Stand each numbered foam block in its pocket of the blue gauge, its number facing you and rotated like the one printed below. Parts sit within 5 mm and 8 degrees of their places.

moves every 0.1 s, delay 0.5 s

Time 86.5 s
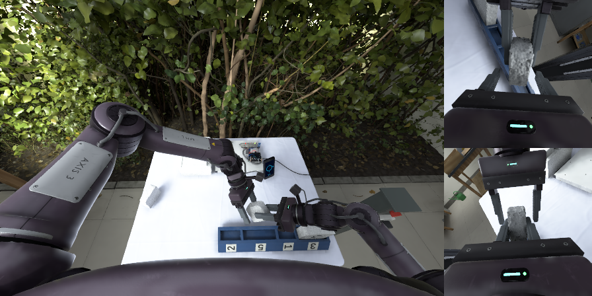C551 R533653299422558524551535579031e607599212 L528659299538573444450466421077e444559311

R520518518490528493500 L473493543503491497500
R521517516489529494500 L473494541503491497500
R521515513489529495500 L474495539503491497500
R521513509490530495500 L473495537503492497500
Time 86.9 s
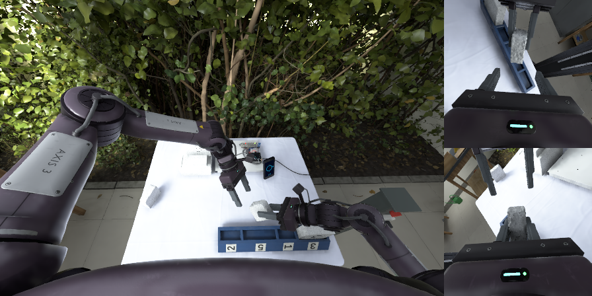C551 R537654300427562528559536572031e606599210 L520648312541573446452467419077e437551311

R521512506490530496500 L473494536504492497500
R520511502490530497500 L472493535504492497500
R520509499491529497500 L471493533504492498500
R519508495491529498500 L471493531504493498500
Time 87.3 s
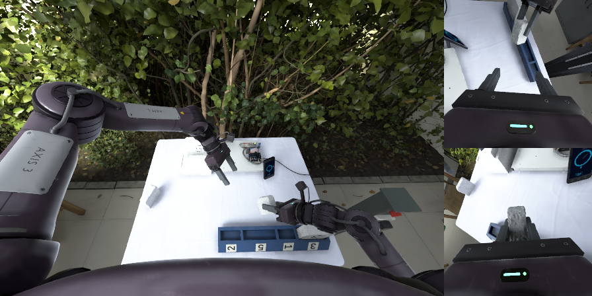C551 R546662308448574543585538537031e601603206 L509644331551573455461472412077e429549310

R518507491491530498500 L470493530504493497500
R517506489490530498500 L469493529504493497500
R514505486490530498500 L469492528505493498500
R513503483491530498500 L469491527505493498500
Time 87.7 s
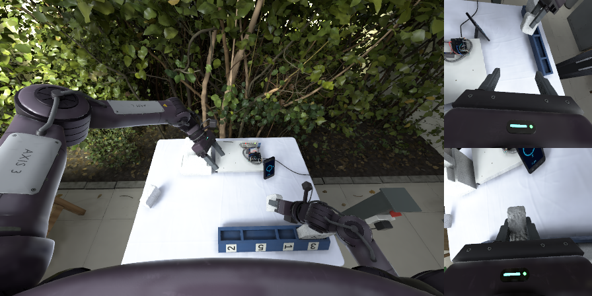C551 R555668312473583549593536490031e593607202 L497642348559573465472478407077e423549309

R511502479491529498500 L468491525505493498500
R509502476491529498500 L468492523505493499500
R506504474491528498500 L469494522505494499500
R504505474491527498500 L471496520504494499500
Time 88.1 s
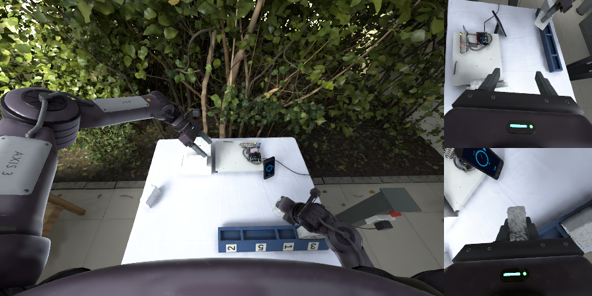C551 R564672308497591542579528445031e584610199 L484639362565572476481485403077e418550307

R501506477492524498500 L475499515504495499500
R499506480493519498500 L480501511504496499500
R499507484494514498500 L485503507503497499500
R498507488496510499500 L490504503502497499500
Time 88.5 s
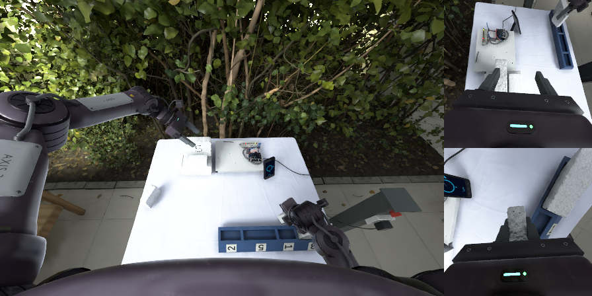C551 R569673300515595526546517413031e583609198 L470636374569572489491492401077e414550305

R498506493498506500500 L495506500
R499505496 L499505499
R500503498
R501501499500500500500
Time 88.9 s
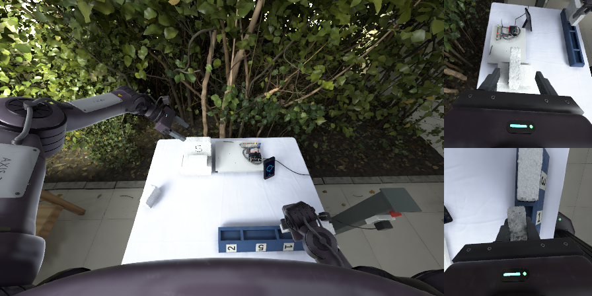C551 R570676290524597507512504401031e588609202 L459635381570571498499498400077e411553304

hold
L500499498
hold
hold
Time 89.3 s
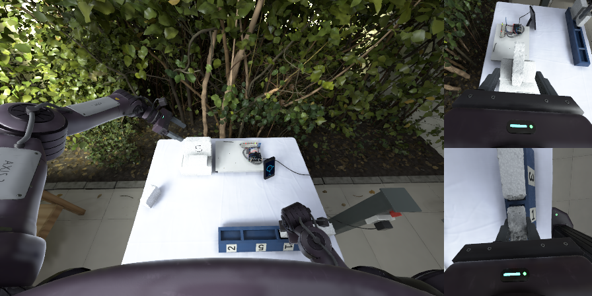C551 R569678286525597500501500400031e588610203 L456638383571570501501500400077e411555304

hold
L501498498
hold
hold
hold
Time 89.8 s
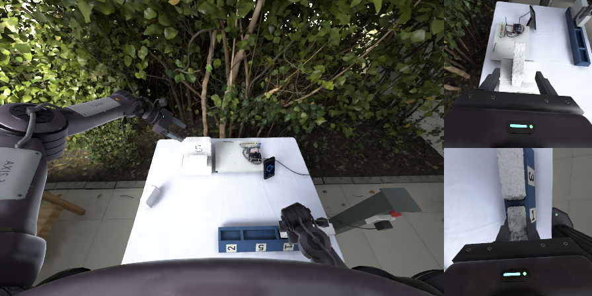C551 R569679286525597500501500400031e588610203 L456638383571570501501500400077e411555304

R501503500 L504506499
R502506500 L507514498501499501500
R502509500 L510521498
R502511499500499499500 L510525499500499500470
R501511499 L510527498
R500510499 L509524499
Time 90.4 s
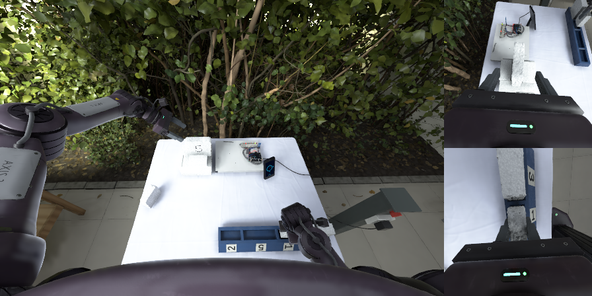C551 R569679286525597500501500400031e588610203 L456638382571570501501500400077e411555304

R500507499 L507518499
R500504499500500500518 L504511498501500500463
L502504498
R500501499 L501501499
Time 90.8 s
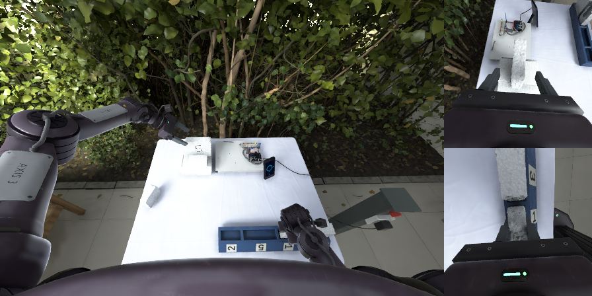C551 R570683287526597500502500400031e588610204 L460647382570571502502500400077e414561305

hold
hold
L500501499500499500492
hold
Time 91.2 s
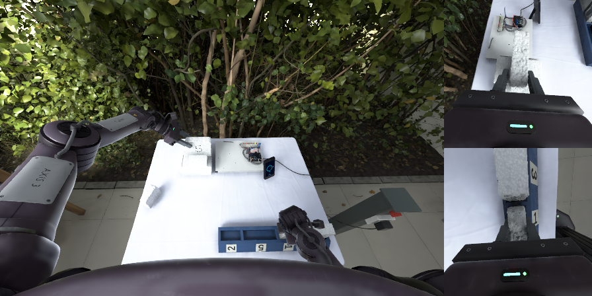C551 R570686287526596500502500400031e588611205 L463655382571571502502500400034e419567305

hold
hold
R500498499501501501528 L501494498
R499496499 L501487497499501501500
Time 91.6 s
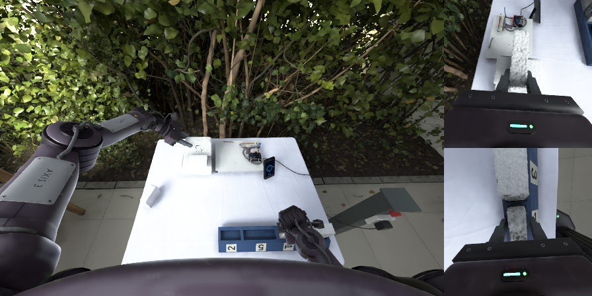C551 R570686287526596500502500400049e588611205 L463655383571571502502501400032e419568306

R498488498 L500476497
R497477499 L500469496
R492464504503497501500e499499496 L502465491499499498500
R485456511508494502500e501498496 L505468484496498496500
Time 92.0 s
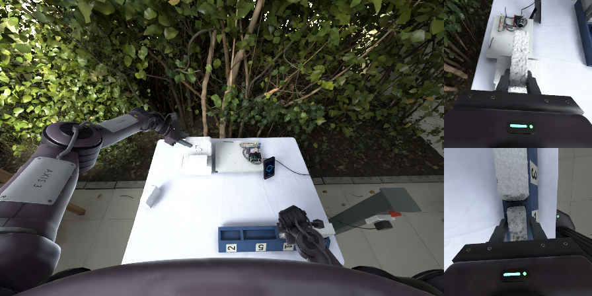C551 R570686287526597500502500400049e588611205 L463655383571571503503500400032e419568305

R478464521514488505500e510494499 L509485475493495494500
R474478529520483507500 L512502468490493491500
R472486531523482508500e530484507 L514509465488492489500
R469487530524481509500e535480513 L515507465488491488500
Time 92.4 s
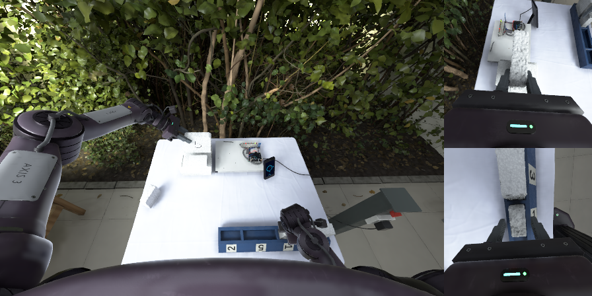C551 R568679287525597502502501400062e588610203 L463645382570571502503500400032e415560305

R467485526523480510500e533480515 L516503465488491488500
R466482523523480511500e524483511 L515500466487490487500
R464480519523481512500e515487506 L515496467487489486500
R464478515523481512500 L514492467487489485500
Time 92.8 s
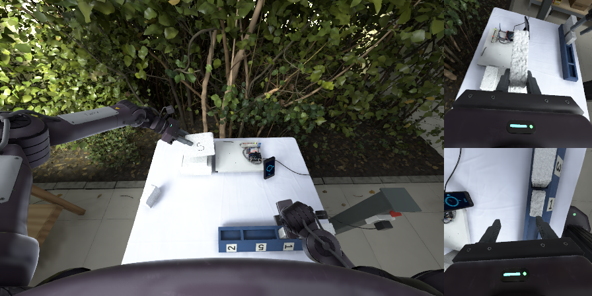C551 R559665298514595529521526406077e594606203 L467641371577563500511487401032e404556300

R465476511523481512500 L512489468487488485500
R465474508523481512500 L512486470487488485500
R466473503523481513500 L511483472486488484500
R468472499522481514500 L510480474485487483500
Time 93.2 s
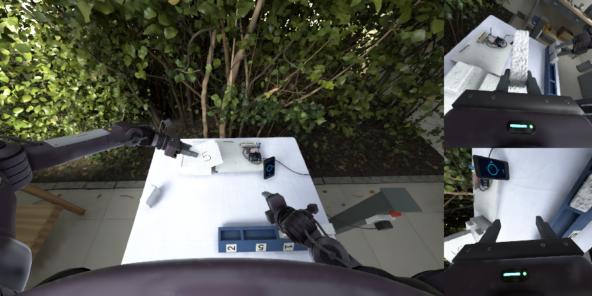C551 R544658309488579560539559429077e608598208 L474642356588548502521465409032e393564290

R470470495522481515500 L508477475485487483500
R472469492522482516500 L506475475485487482500
R475469488520483516500 L504474476485487481500
R478470486519484516500 L502475478485488482500
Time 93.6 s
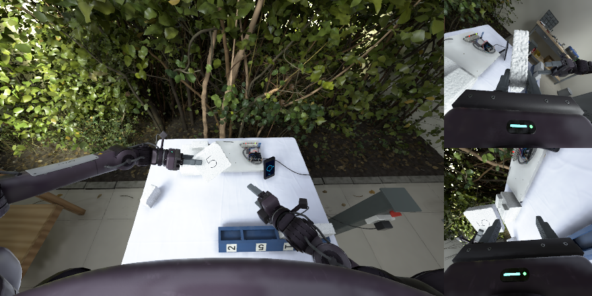C551 R529647314457551575541585466077e612594210 L480637343595528511526443422032e384571277

R482474487516486515500 L500478481487489484500
R486479489513489512500 L500481484490491486500
R490485492510492509500 L500486487492494489500
R493491494506495507500 L500491488494496493500
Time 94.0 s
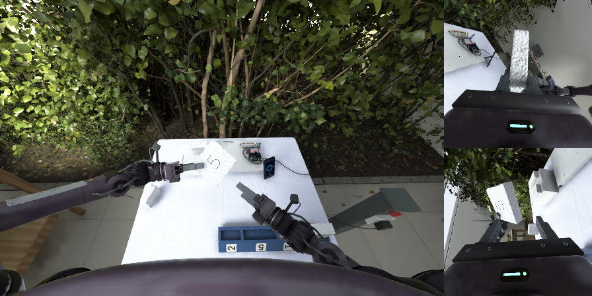C551 R515634312429513569524597506077e613594213 L483627332596507526521420444032e378575263

R496495497503497504500 L501496491497497496500
L502501493
R499500499
hold
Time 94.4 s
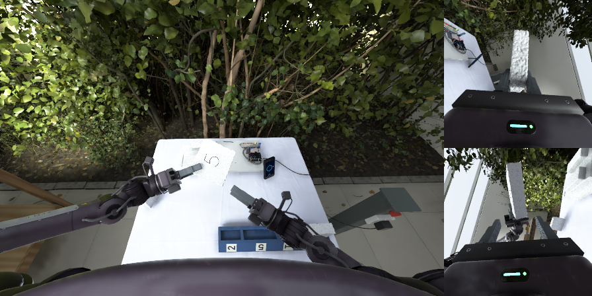C551 R508624307418484554501595530077e611598217 L483618325591492541509408462032e375575254

hold
hold
hold
hold
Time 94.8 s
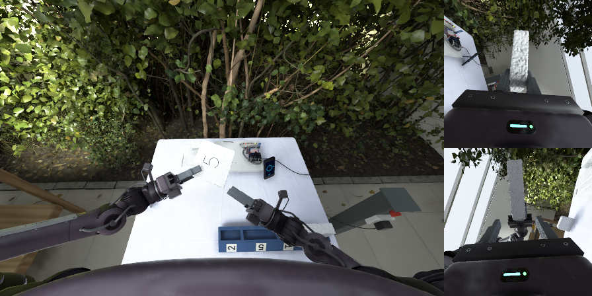C551 R506622306416478550495594534077e610600218 L483617322589489544505406466032e375575252

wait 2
R497498504
R492497508501500500500
R486496512
R483494514500500500470
R483493514
R484494512
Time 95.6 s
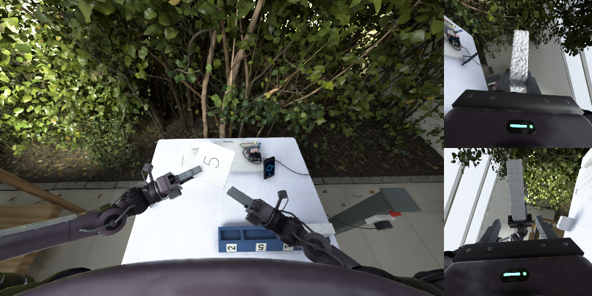C551 R506623307416478550496594534077e610600218 L483617322589489544505406466032e375575252

R489496509
R494497505
R498498501
hold
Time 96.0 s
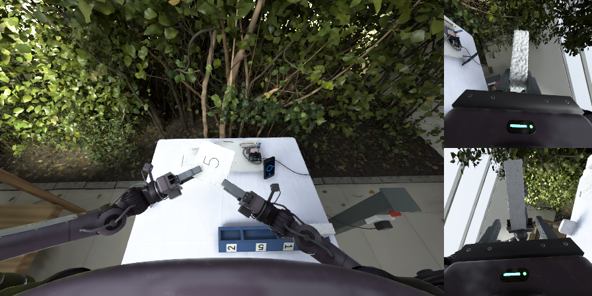C551 R499621312417477550495594534077e606605222 L483617322589489544505406466032e375575252

hold
R500500499500500500460
R500500499500500500468
hold
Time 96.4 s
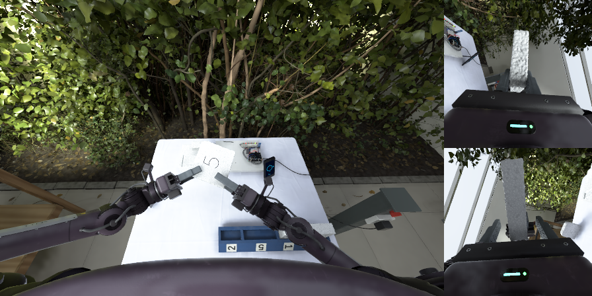C551 R495619316416478550495594534077e602609225 L483617322589489544505406466032e375575252

R501499499
L501500499500500500518
R501499499501500501493
R501499499501500501504
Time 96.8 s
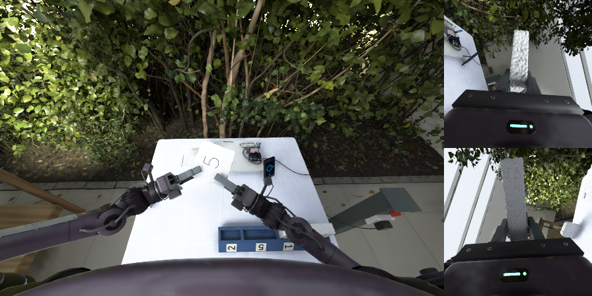C551 R495619316416478550495594534035e602610225 L483617322589489544505406466032e375575252

R501499499500500500500
L499499498500500500528
R502500498 L494500496
R503501497 L488501493
R506503495501499499500 L477505489501499501500
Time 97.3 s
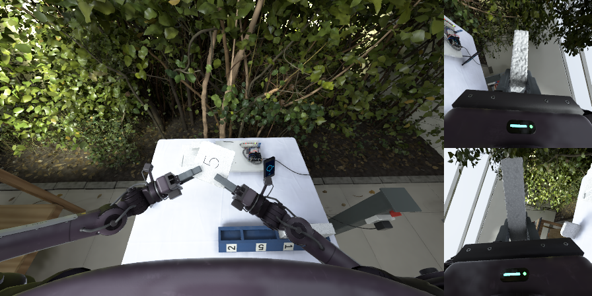C551 R495619316417477550495594534031e602610225 L483617322589489544505406466037e375575252

R508506492501498496500 L467511488502498502500
R510514487503495488500e522482508 L462524495504493508500
R511521482505491479500 L462534503506489513500
R512525480508488474500 L466538508506487516500
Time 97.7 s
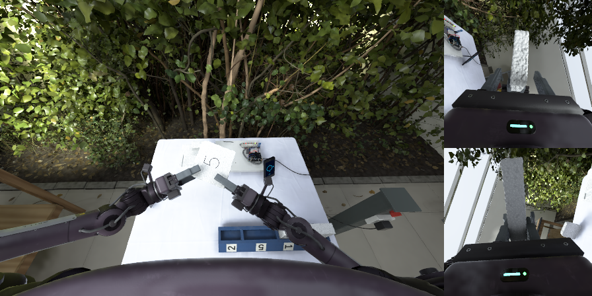C551 R495619316416477550495594534031e602609225 L482617321589489544505406467077e374575251

R513527480509487473500 L470537510506487518500
R515527479510486473500 L471535508506488519500
R517526479510485473500 L470533505506489519500
R520524480511484474500 L470531502505490519500
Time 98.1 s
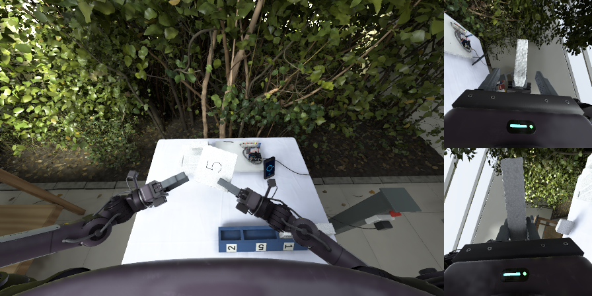C551 R498623313413484546502593536031e607605226 L469623318587493548512408464078e372569246

R523523481512484475500 L470529500504491519500
R526523482512483475500 L469527499504491520500
R529522483512483475500 L469525497504492520500
R532520484512482476500 L469524495503493519500
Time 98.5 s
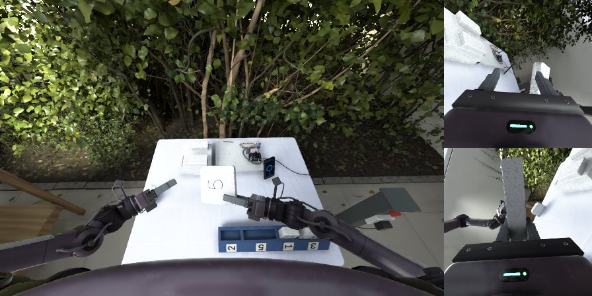C551 R504635304406516529530581551031e619592233 L454639322576509564542418461078e372569244

R534518485511481476500 L469522494502494519500
R535516487511481477500 L469520492502495520500
R536515489511480477500 L469518491502496520500
R537515491510480478500 L470517489501496519500
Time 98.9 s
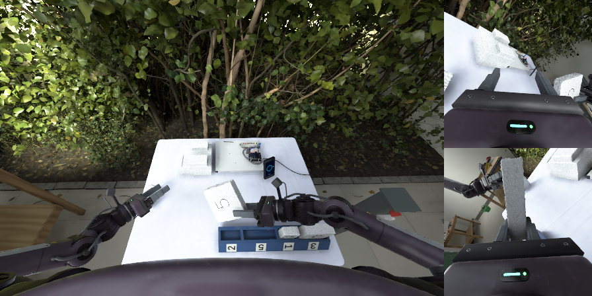C551 R514645296413549512541555572031e625582240 L441653322562525575569438463078e372570243

R537515493510481479500 L472517489501496518500
R533515495508483482500 L476515490500497516500
R527514496506486485500 L481514491500498513500
R520513498505490488500 L486511493500499510500
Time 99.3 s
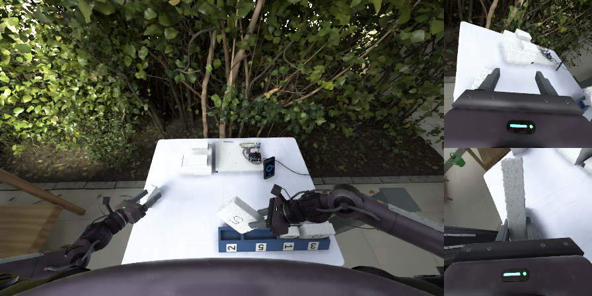C551 R528653290434575502533527591031e627575243 L427663320545537581587463468078e371569242

R513511499503493492500 L491508495500499507500
R507508499502495495500 L495506497500499504500
R503506499 L499504498
R501503499
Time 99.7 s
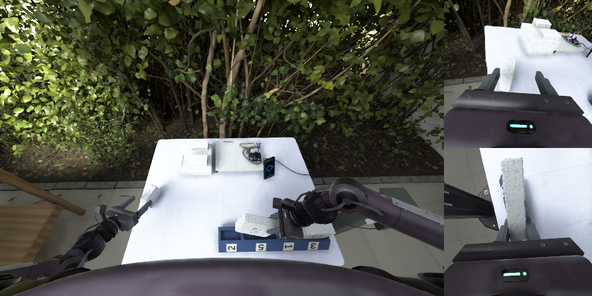C551 R544660287461592499510506599031e628574245 L414670316530547583595489473078e371569241

L500500499
hold
R500500499
L501500500500501501500
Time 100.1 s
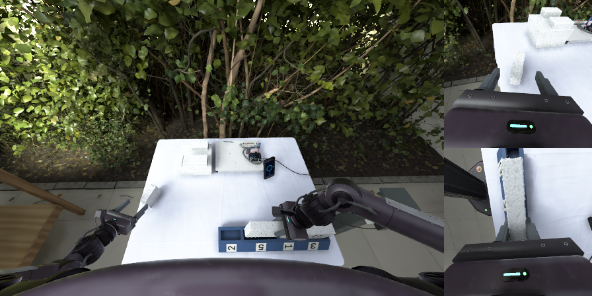C551 R550665287474596500498500600031e627576246 L409674314523550584597499474078e372570241

R501503499 L501505504500503501500
R501506499499500500500 L502511510500505500500
R500510499 L504517515500506500500
R500512499 L505521519500504500470
R501513499 L506521519500502500500e509521514
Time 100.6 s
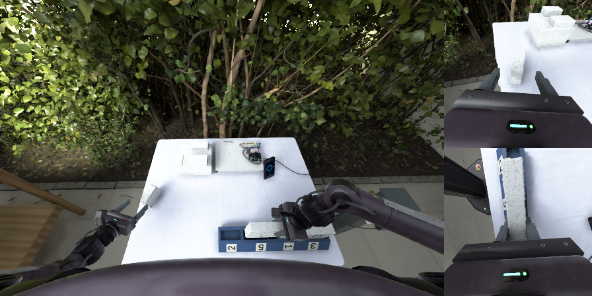C551 R551666287474597500498499600031e627576246 L409675314523550584597500474078e372571241

R501511499 L507519516
R501508499 L505514512
R500504499500500500518 L503509506499500501466
R500502499 L501503503
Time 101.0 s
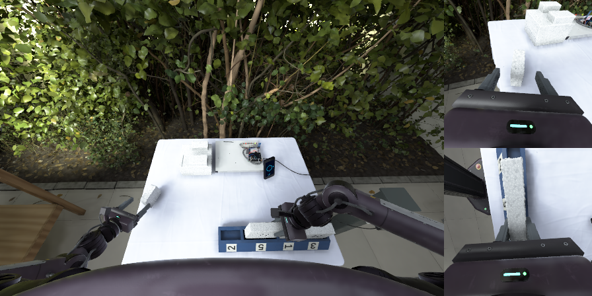C551 R551669287474597499498500600031e626578246 L410680318528550582595500468078e373575243

L500501501500499500500
hold
L500501500500500500500
L501501500500500500492
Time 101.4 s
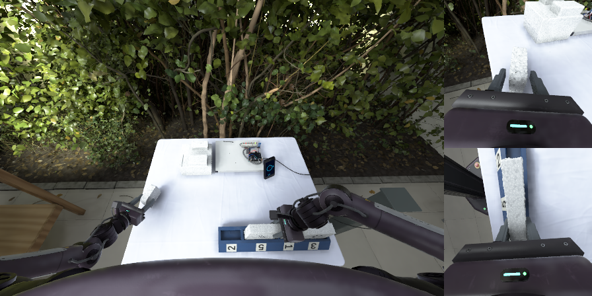C551 R551673287474597499498501600031e625580245 L413688325530550582594500466047e377583247

hold
hold
hold
R501492500501501500528 L500496499
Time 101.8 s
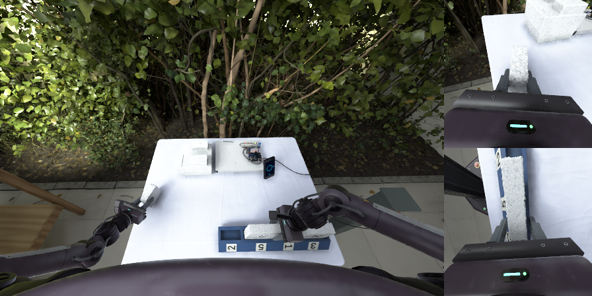C551 R551674287474597499498501600049e625581246 L413689327529550582594500466032e378584248

R502483500 L501491499500500499500
R503473499 L508481498500500498500
R504467498 L519476495499498496500
R504472498 L535480491497494491500
R503483498500500499500 L550488489494491486500
R502491500 L557494487492488484500
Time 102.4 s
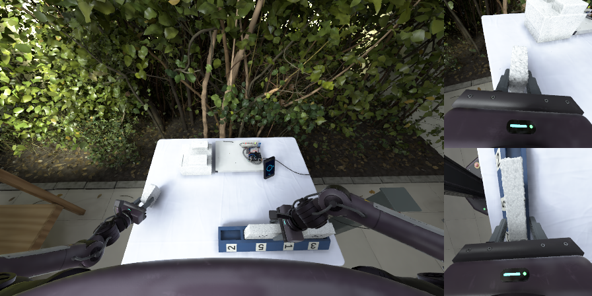C551 R551673287474597499498500600049e625580246 L413689326529551581594500466032e377584248

R501495500 L558496486490486483500
R500496499 L558495485488485482500
R500496499 L557493483486484482500
R500497499 L555492482484483482500e513520505
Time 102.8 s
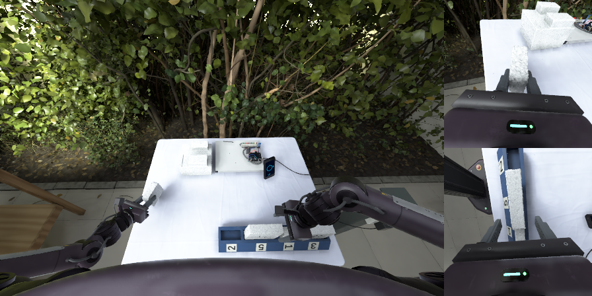C551 R552660287474597500499500600077e628572245 L421681325529550581595492471032e375579246

R500497499 L553491482482482482500e514520506
R500496499 L549491482481482482500e515519505
R500496499 L545491481480482483500
R500496499 L541490481479483484500
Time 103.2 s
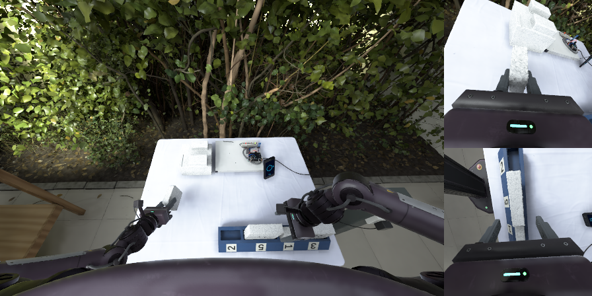C551 R552658287475597500499500600077e628571246 L446678319526555579593465494032e378586246

R500496499 L538491481478484485500
R500497499 L534492482478485485500
R499497499 L530492483479486487500
R499497499 L525493483481487489500e522524477
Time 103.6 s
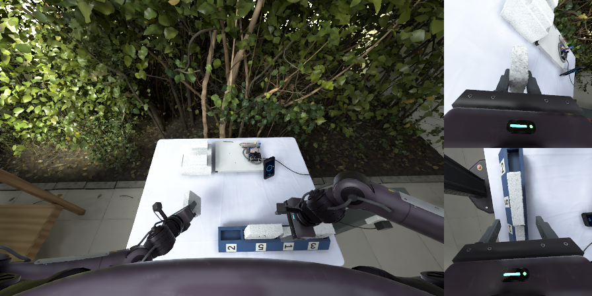C551 R552656287475597500499500600077e628571246 L469675311523569569577444530032e384596248

R499497499 L522494483482488489500e530529469
R500497498 L520496483481488489500e540530465
R500497498 L519496483481488489500e551530464
R499497499 L520499482480489489500e559527467
